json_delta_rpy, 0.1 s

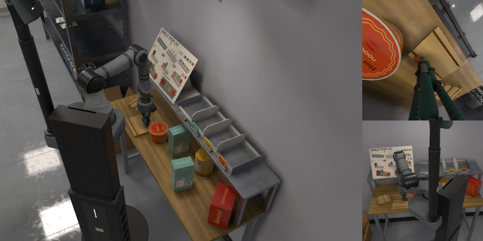R 468 -81 45, 0 1 -100, -65 76 1, 7. Base. Camera -974 -605 1512, 72 15 -68, 24 -97 4

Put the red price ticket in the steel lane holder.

{"arm": {"position": {"x": 0.5, "y": -0.4, "z": 4.3}, "grip": 0.00}}
